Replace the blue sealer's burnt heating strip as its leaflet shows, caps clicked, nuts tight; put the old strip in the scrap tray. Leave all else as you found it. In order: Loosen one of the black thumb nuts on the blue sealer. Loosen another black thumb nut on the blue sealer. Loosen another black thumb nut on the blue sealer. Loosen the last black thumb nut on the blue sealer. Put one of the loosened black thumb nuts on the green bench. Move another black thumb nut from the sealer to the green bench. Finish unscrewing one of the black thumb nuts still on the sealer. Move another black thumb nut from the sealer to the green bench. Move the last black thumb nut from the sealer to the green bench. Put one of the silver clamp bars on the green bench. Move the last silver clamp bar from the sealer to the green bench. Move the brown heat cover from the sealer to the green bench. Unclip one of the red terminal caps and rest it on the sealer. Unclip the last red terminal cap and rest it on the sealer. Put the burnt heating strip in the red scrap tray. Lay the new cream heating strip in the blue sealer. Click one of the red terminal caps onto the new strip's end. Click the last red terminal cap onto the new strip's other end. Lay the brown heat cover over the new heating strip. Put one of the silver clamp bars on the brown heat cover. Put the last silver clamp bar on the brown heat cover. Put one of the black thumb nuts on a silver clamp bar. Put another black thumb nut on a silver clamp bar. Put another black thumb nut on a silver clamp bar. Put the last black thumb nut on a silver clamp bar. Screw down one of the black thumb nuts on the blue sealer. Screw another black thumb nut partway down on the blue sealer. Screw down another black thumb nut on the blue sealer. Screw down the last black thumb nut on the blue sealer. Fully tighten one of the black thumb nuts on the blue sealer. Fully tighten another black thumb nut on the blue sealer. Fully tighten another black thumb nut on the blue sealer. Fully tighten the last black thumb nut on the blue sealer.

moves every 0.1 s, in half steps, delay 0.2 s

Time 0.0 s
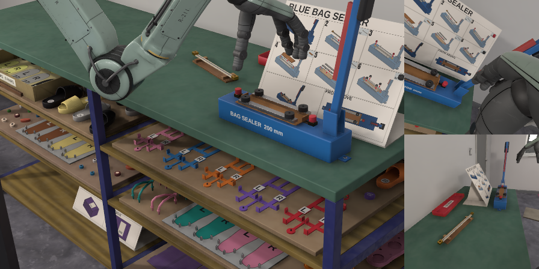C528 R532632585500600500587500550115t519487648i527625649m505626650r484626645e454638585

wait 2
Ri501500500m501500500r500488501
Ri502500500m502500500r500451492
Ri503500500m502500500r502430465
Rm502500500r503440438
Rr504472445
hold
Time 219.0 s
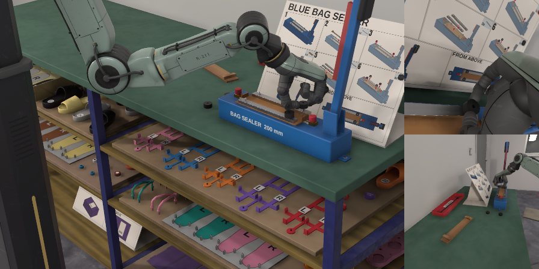C528 R559683626505600501597495523008t522536629i525573631m508554576r487552568e445648618

R500508500
R500508500
R500506500
hold
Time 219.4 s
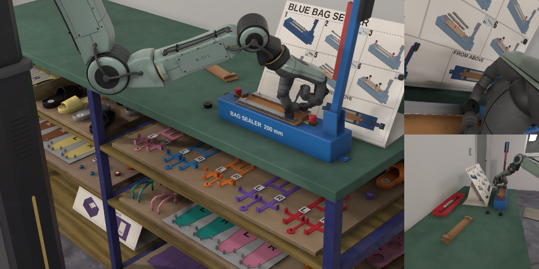C528 R559685626505600501597495523008t523536629i525573631m508554576r487552568e444648618

hold
R500502500502500501500t501506497i500494497
R500504500t500502499i500498499
Rt500499500i501500500
Ri501500500
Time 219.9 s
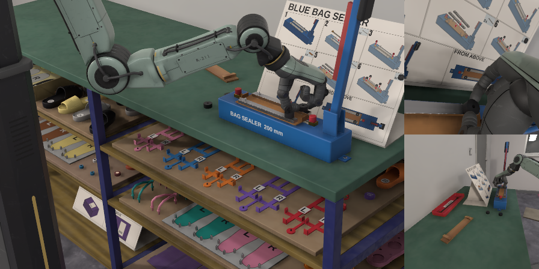C528 R559685626504600501597496523008t523536629i524573631m508554576r487552568e444648618

Rt500498500i500501500
hold
R500502500t500496500i500503500
R500498500t499493501i499507499m500499504r500499503
R500486500i499506500m500499507r500499506
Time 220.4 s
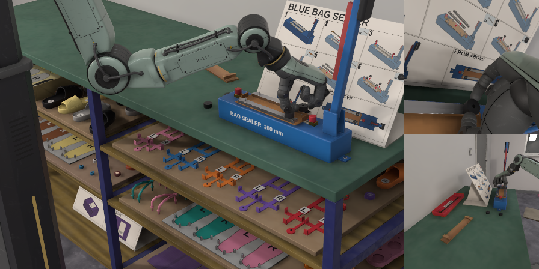C528 R559685626504600501597496523011t523535628i525575631m508554576r487552568e445648618

R496472502t499497500i499502500m500500507r500499506
R484460513500492500500i499501500m500500507r500499506
R466454529500484500500t500502500m500499506r500498505
R442466549500478500500t500502500m500499505r500498505
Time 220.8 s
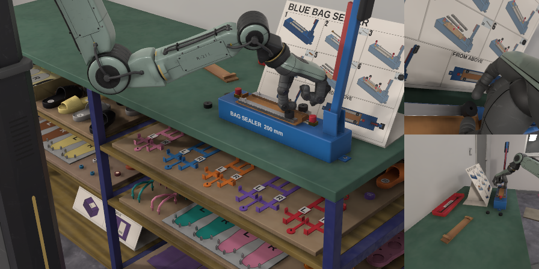C528 R559682626504600501597495523020t522528629i524581631m508553582r487551573e445648618

R424482562500474500500t500502500
R415498570500474500500
R415508570502476501500m500500501
R415518570500476503500
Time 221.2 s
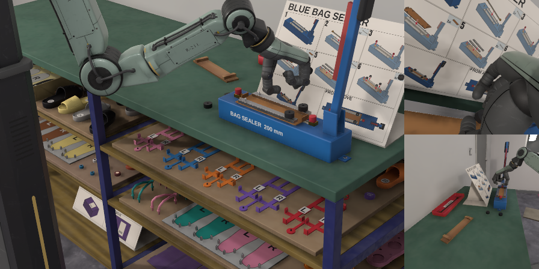C528 R549675634505600502593495535018t522530629i523582630m508552588r487549579e438650620

R418522570500476503500
R419526568502476501500
R417532567502476501500
R419538565502478501500
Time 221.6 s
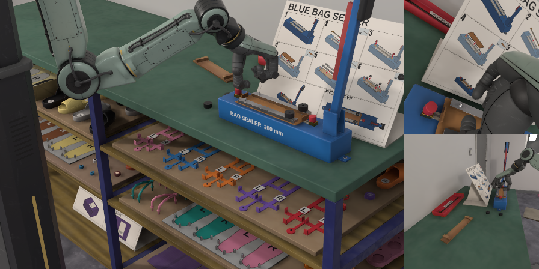C528 R531677650504600502585495552017t522531629i523582630m508552589r487548579e423652621

R423542563502478501500
R427552561502476501500
R435560555502478501500
R453560539503482500500
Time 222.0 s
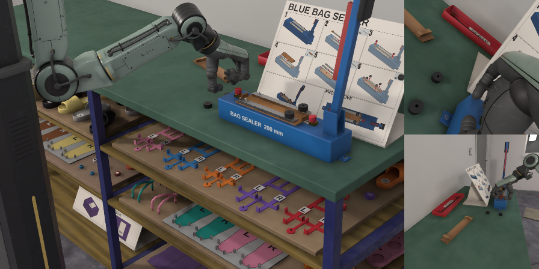C528 R513684665504600502575496566017t522531629i523582630m508552589r487548579e410652618

R472552521503486500500
R488532508
R499512502
hold
